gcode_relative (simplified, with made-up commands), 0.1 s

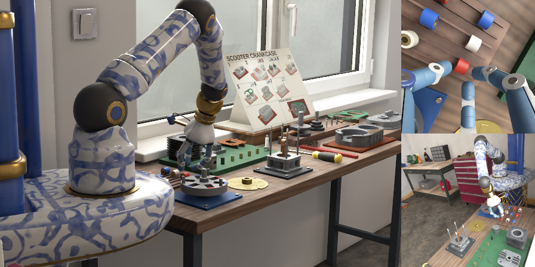R 445 384 48, -14 32 -94, 92 38 -1, 24, tips 0 -32 146, 12 7 147, -12 7 147. Base. Camera -354 -1316 567, 43 88 -22, 90 -44 1

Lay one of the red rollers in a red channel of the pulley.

G91 G1 X-0.8 Y0.8 Z-5.4 A0.0 B0.0 C0.0 S23.7
